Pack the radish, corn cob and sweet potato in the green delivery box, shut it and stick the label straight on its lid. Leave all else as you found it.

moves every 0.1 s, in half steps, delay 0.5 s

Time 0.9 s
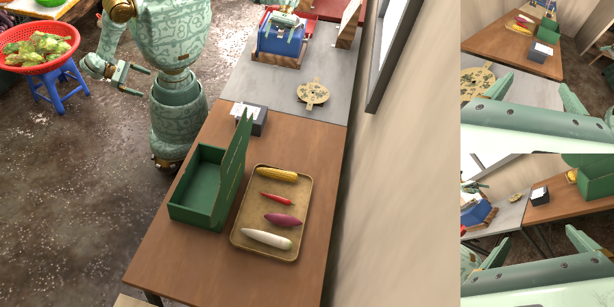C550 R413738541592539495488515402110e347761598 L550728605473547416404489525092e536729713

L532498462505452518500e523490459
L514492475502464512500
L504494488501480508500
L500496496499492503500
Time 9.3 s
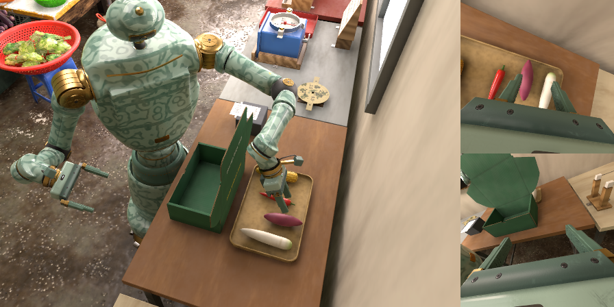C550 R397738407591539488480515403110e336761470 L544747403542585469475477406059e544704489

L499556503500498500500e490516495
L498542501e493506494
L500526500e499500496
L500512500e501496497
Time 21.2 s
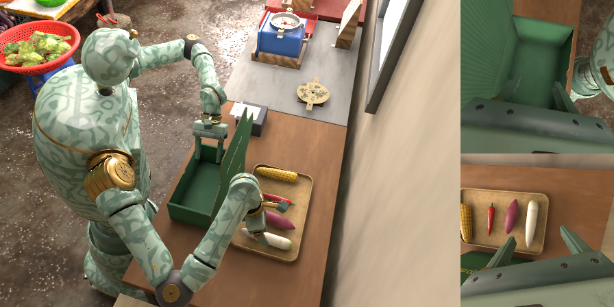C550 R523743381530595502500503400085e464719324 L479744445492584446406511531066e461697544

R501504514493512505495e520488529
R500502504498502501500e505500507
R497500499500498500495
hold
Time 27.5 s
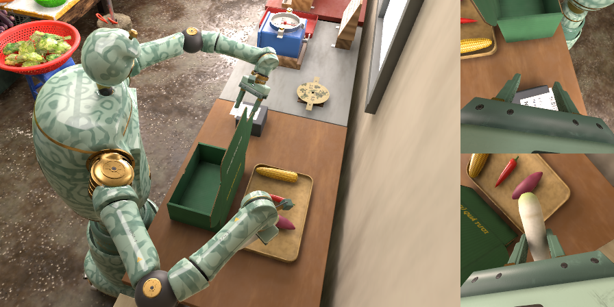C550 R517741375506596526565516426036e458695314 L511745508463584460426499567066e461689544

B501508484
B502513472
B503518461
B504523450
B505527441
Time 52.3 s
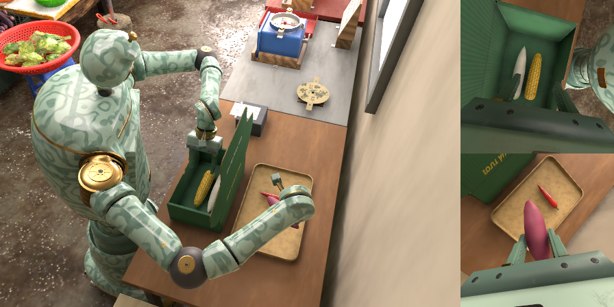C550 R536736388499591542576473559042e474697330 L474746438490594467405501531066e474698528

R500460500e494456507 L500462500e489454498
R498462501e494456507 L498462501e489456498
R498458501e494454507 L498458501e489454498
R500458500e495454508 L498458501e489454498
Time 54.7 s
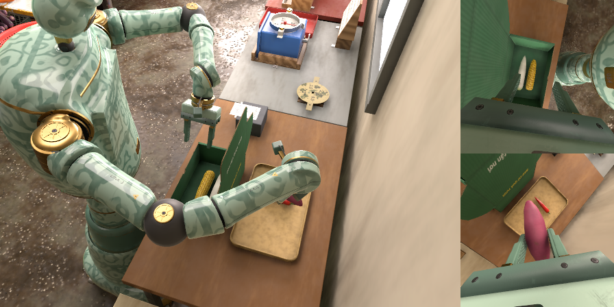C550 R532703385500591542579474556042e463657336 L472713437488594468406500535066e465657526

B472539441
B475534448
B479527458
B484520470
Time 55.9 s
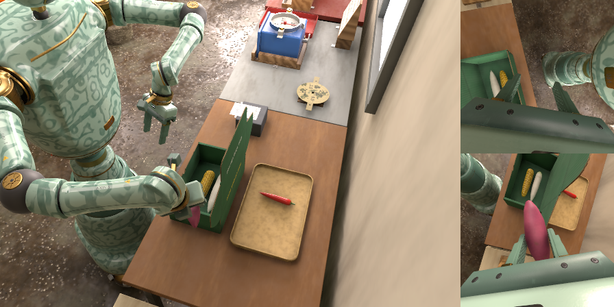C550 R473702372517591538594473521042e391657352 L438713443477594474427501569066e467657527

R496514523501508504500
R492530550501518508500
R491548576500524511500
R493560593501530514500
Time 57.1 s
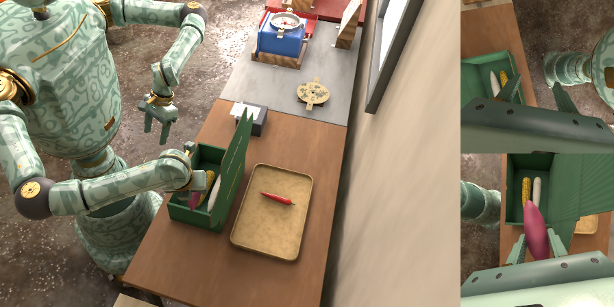C550 R472720398515592535599487494042e395668355 L438713443477594475427500568066e467657527

R518550574500510506500
R513534551499506503500
R507516523500504500500
R502504506
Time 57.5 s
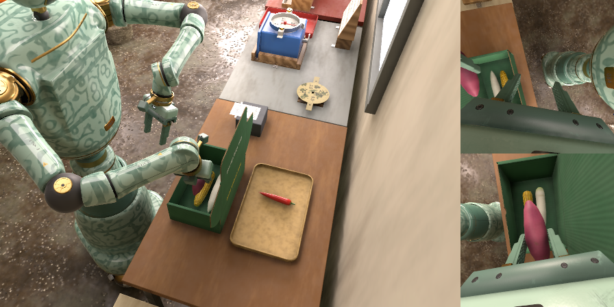C550 R474735420512593533597495478042e404677366 L438713443477594475427501568066e467657527

R500498500
hold
R498502501
R498522501
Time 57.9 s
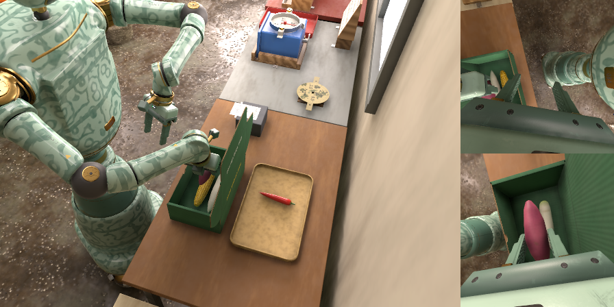C550 R478746436510594533596500470042e412683379 L438713443477594475427501568066e467657527

R498546501
R497568499
R497580499
R497572499
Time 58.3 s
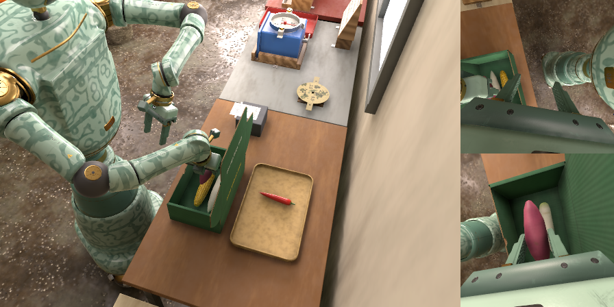C550 R478747437510594533595500470042e412684380 L438713443477594475427501569066e467657527

R500552500
R500528500
R500512500498500501512
hold
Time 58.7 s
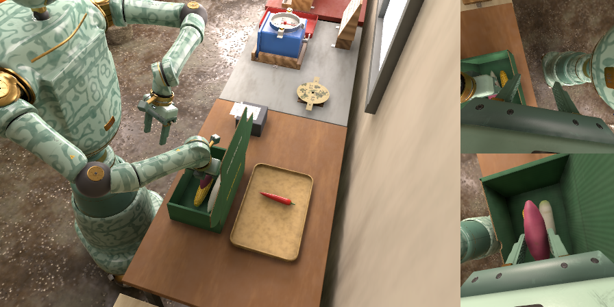C550 R478756437510594533595500470042e411688383 L438713443477594475427501568066e467657527

R500500500500500500500
R498498501
hold
hold
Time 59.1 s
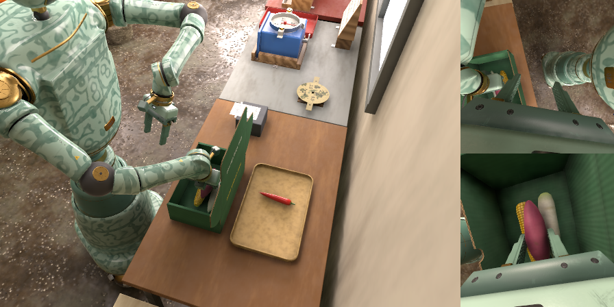C550 R478768437510594533595500470042e411694388 L438713443477594475427501568066e467657527

hold
R499466498e497492486 L522490507484502504500
R496432491504500499500 L547478512465504509500
R472422466522498496500 L573464517448500509500
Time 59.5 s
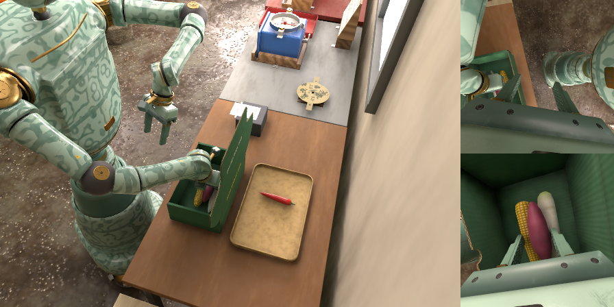C550 R478769437510594533595500470054e411694388 L438713443477594475427501568066e467657527

R446430437542496492500 L592458516436494506497
R433438416557500482500 L602452514429486500500
R435442409560508472500 L606450513430476497497
R449434408555522464500 L608448514434466496500
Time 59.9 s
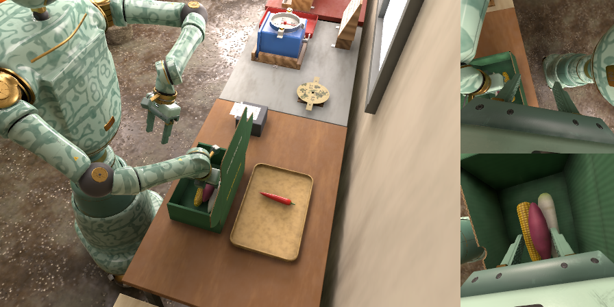C550 R478764437510594533595500470054e411693387 L441711443475591468428504569066e467658530

R466420408549534460497 L610448513437458499497
R482412408542542460500 L605448511441454503500
R492408407539550463495 L602448508442450512496
R504408411540558471500 L595450508443450520500
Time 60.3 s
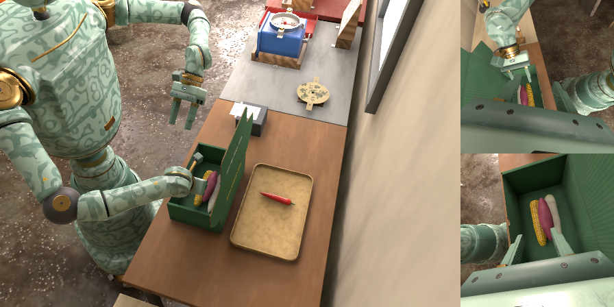C550 R467749423519578560595500470054e394693367 L461702447475566429424532557060e463669554

R512410416543562479497 L590456510443450529496
R520416426549562488500 L582462513442452538500
R525426432556560495497 L577468517442456544497
R529438442564556499500 L574478520442458550500
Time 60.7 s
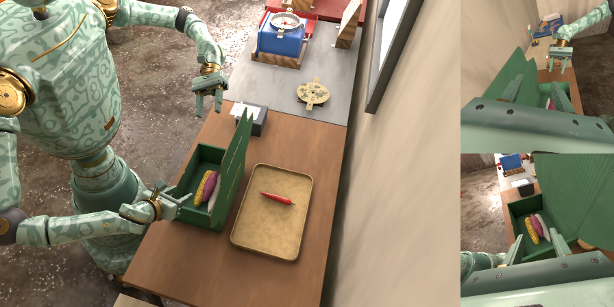C550 R461732404554545571582489444047e364696354 L483691449500528404413548514053e454682567

R532448451570554503497 L569488523443460557495
R538460460575550505500 L562502521442464561500
R542468464579544506497 L557514521444468567496
R547480471583542509500 L550522519447472572500
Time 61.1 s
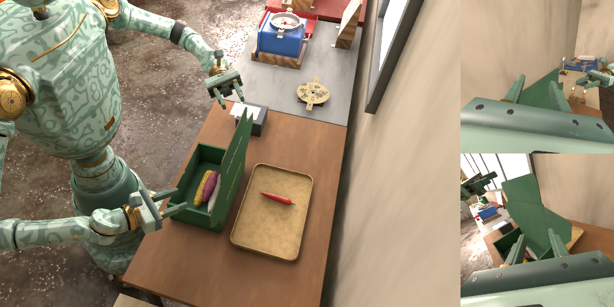C550 R464714387585517549549505413041e346697353 L502682451532492406408522467046e447695566

R551490478584540512496 L544522519449476573496
R560500483582538518500 L536526520452478575500
R566506487580536523497 L532530522455478578496
R568510488575538529500 L525532520460480580500
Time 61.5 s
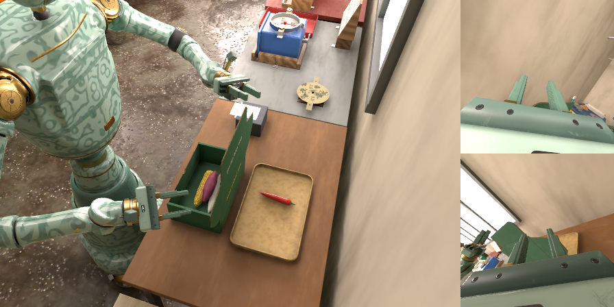C550 R472704377598502518515552416035e346695353 L516680456563477426423467446037e446700561

R564514488570538537500 L517538517466484580500
R555514492562532544500 L510544515473486579500
R543512494557528549500 L504544516480488581500
R526510501553522554500 L495544515486492580500
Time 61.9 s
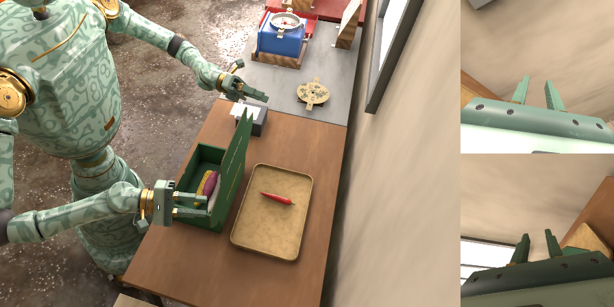C550 R484702372599510492488591461028e358697354 L526685461583493444465417458029e446703555

R509508507550512558500 L489544515491496581500
R493506516550502556500 L484540519494500579500
R481506522549492554500 L479534523498504578500
R470504529551482549500 L475528529498510578500
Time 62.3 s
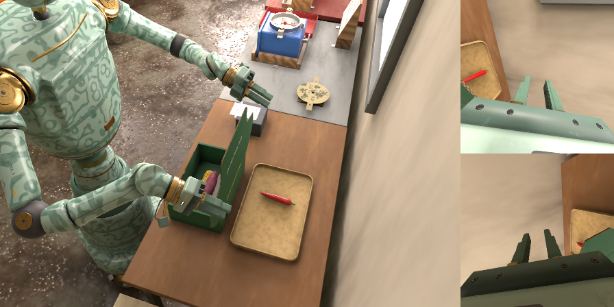C550 R497705370588544480458590514029e378695358 L530694465582531452523405479029e449700551

R462504530553476544500 L472522532497514576500
R456508526552468535500 L470516538496518572500
R452514519549466528500 L470514538494520567500
R455520511540470519500 L471510531492518552500
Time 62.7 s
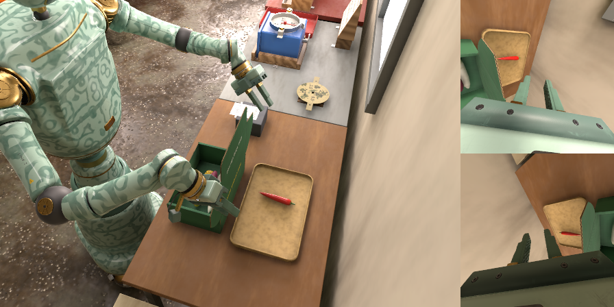C550 R498707371561579497430555545029e395685362 L528703469554568451572433485029e455693549

R463518504528476511500 L477508524495514536500
R477510502515486505500 L486504514496508519500
hold
L498500501
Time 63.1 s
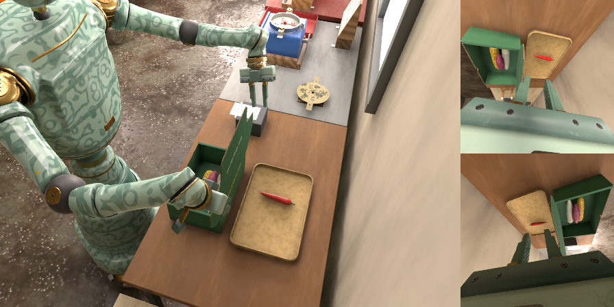C550 R490709377531587538410514542029e402678365 L523708477505584446595479477029e461683545

R497500499
R498502501 L499502498
R500516506 L495514487
R501534514498500501496 L489530476500498500496
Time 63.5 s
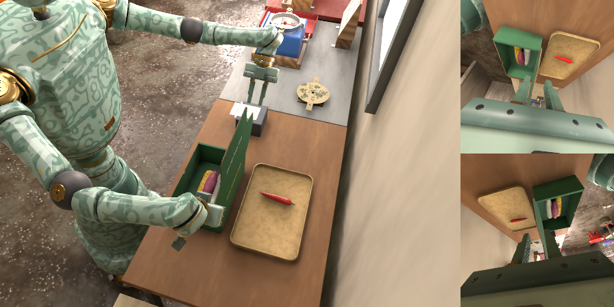C550 R484712377518580557405500530029e405676367 L519710481482581444595500469029e463677540

R505548524 L484546465
R508552531 L485552461500498500500
R506544528 L487548466
R504532520 L491534476
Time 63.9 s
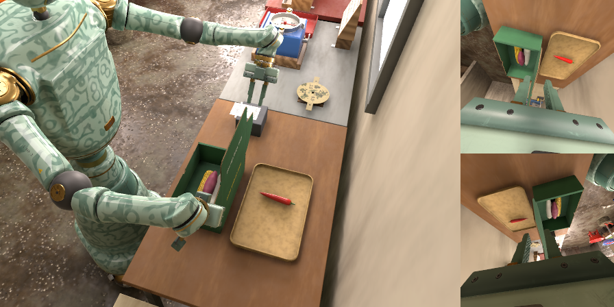C550 R484712378518581556405500530029e405677367 L519710480482581444595500469029e463677540

R502516512 L495518487
R500504506500500500475 L498504494500500500475
hold
hold
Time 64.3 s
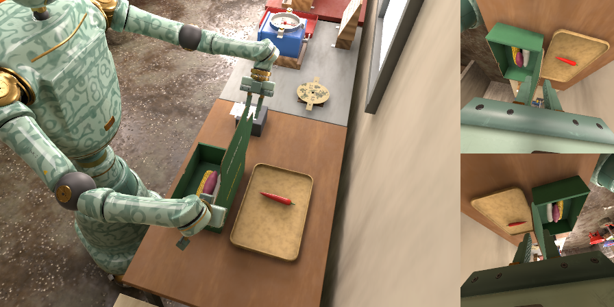C550 R485723383517581556405500530025e405681369 L516720473482581444595500470025e462682537

hold
R497498499500502500500 L499498503500498500500
R496498500500510500500 L495498504500490500500
R490498502500520500500 L489498504503478501500
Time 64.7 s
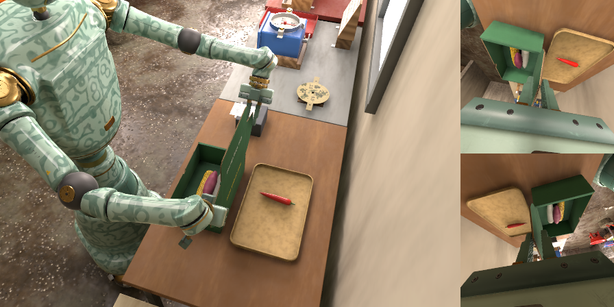C550 R486726385517581556405500530003e405683371 L516724470482581444595500470004e461684534

R482498505500538500500 L481500505503462501500
R478498509500554500500 L474500506503446501500
R473500513499566498500e410548462 L467502502502434499500
R470500518500574496500e413542469 L461502500501428497500
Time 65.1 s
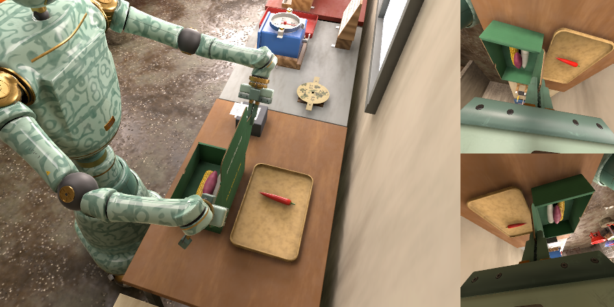C550 R486726385518581556405500531002e405684371 L516724470483581443596499471002e461685535

R471502524500576494500e422536481 L460504496501426497500
R472504528501576491500e440532495 L460506492499424496500
R474506532500574489500e457540510 L461510487497426493500e469542497
R476510533502572489500e476550531 L462512485495428491500e468554472
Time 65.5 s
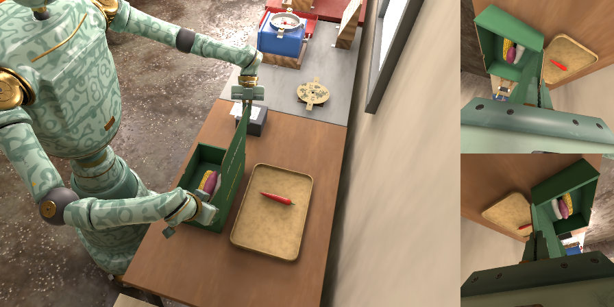C550 R482726387534581547419500559002e394690364 L512724471503581441600499503002e456691547

R481512533504572488500 L465512481492428490500
R485512534505570485500 L469512480490432491500
R488514530505564485500 L472514479487438490500
R487516528506556483500 L474516482487444488500
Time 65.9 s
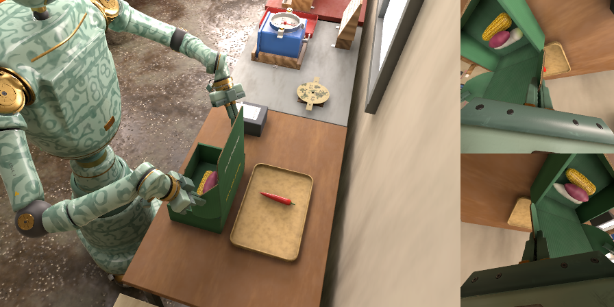C550 R476726393559578520463504593003e378699361 L503724469538577449583496556003e448698558

R483522524504544477500 L472520487485454482500
R478526519500534472500 L470524494485466478500
R472532515496522467500e453522516 L468530502487480471500e463522510
R468538512493510464500 L469536508487490466500e471514531
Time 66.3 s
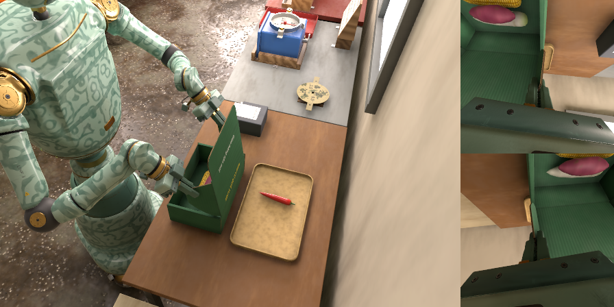C550 R472728401570570487516502599003e374711371 L496726465565569470544498590003e441711549

R469542508488500464500 L470540512490498463500e477508539
R469542503484494465500 L473542515494504464500e481504540
R472540500480490471500 L477542518500510466500e489496539
R475538497478486476500 L484538519504512466500e496492534
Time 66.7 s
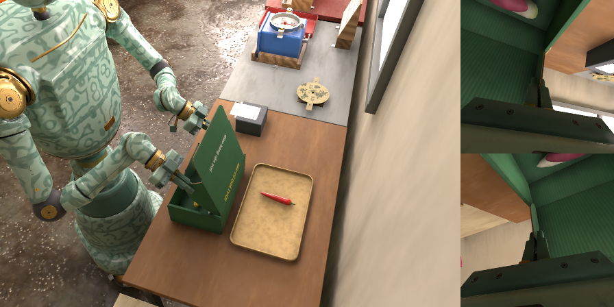C550 R469731406577554466544494590002e370722385 L490730463583554484515507599003e430720539

R483530494479486485500 L489532517507512474500
R489522494482488492500 L495524515508510482500
R494512496491494499500 L497514510508504493500
hold
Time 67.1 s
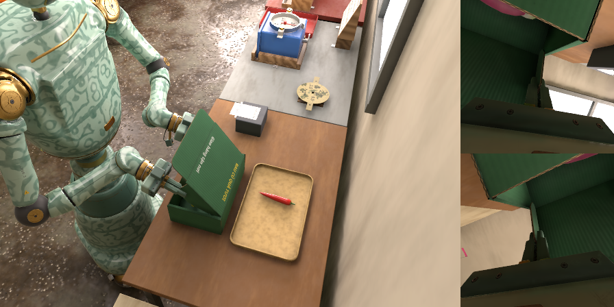C550 R463739407589526463540490591002e359722381 L484737465594526478520510598003e425722548

hold
L500506504501498502500
hold
hold
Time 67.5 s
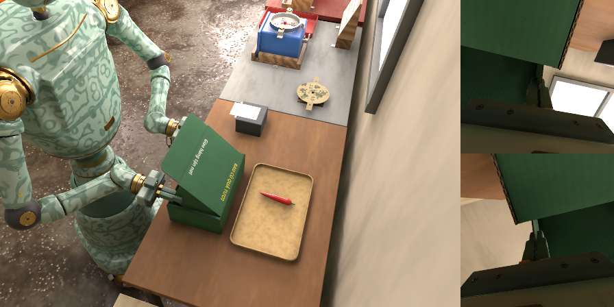C550 R459745407595509470530499595002e355720377 L482743467595509469531501595002e425720554

R500502500501500504515
hold
hold
hold
R496498501
